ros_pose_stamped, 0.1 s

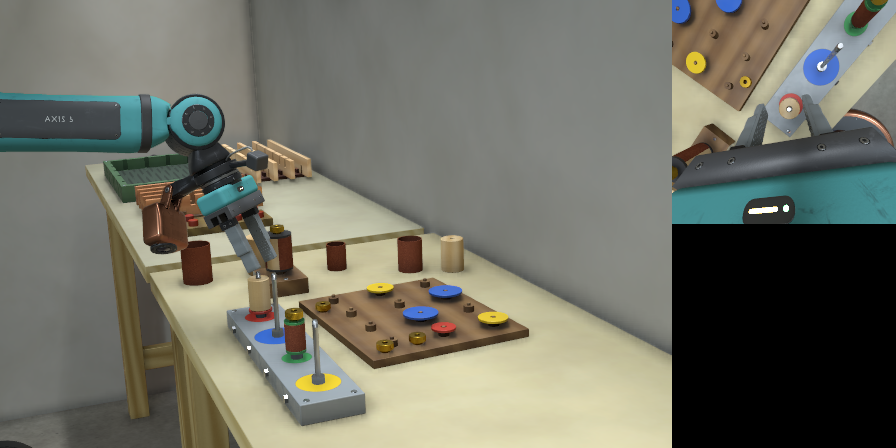R 481 -11 121, 36 -22 -91, -53 -85 0, 49. Camera 338 -1430 517, 18 95 -24, 98 -19 -5
pose: {position: {x: 0.4810, y: -0.0111, z: 0.1208}, orientation: {x: 0.938, y: -0.270, z: 0.209, w: 0.059}}
gripper: {position: 0.0492}

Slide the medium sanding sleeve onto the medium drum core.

pose: {position: {x: 0.5037, y: 0.0284, z: 0.1457}, orientation: {x: 0.945, y: -0.272, z: 0.175, w: 0.050}}
